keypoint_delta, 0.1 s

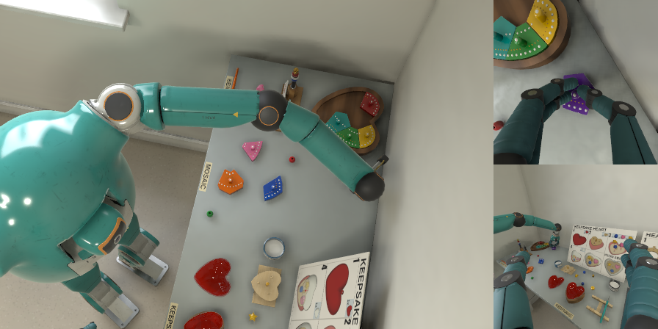R -250 1214 62, 92 7 38, 38 1 -93, 126, tips 0 -75 146, 12 74 147, -12 74 147. L 334 1563 575, 9 89 44, 70 26 -67, 2, tips 0 11 145, 12 -5 145, -12 -12 147. Base. Camera 1592, 2 93 36, 100 -2 0

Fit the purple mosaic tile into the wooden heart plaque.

R500500500 L500499501497499503503501497t500493497i500503499m500510497 B500500500
